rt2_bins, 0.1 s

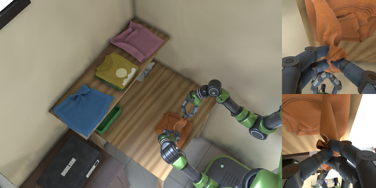R 508 -65 937, -3 67 -74, -100 0 4, 0, tips 0 -3 144, 12 7 148, -12 -2 144. L 505 68 937, -3 -67 -74, 100 0 -4, 0, tips 0 10 146, 12 -8 148, -12 -6 147. Base. Camera 308 556 2493, 29 -34 -90, -81 -58 -4

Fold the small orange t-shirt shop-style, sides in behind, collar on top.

0 130 128 127 127 131 128 255 128 128 128 128 128 128 128 128 128 130 128 127 128 131 128 255 128 128 128 128 128 128 128 128 128 128 128 128
